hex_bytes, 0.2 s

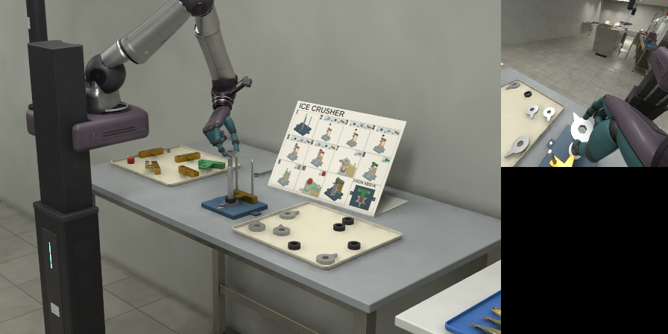R -61 626 2176, 37 89 -27, -60 0 -80, 26, tips 15 19 124, 14 75 125, 6 45 63, -10 43 56, -22 42 50. Base. Camera 813, 0 30 95, 100 0 0

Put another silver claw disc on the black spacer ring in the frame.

7E280684A7EB82C7D5E46800800800800800800800800800800800800800800800800800800
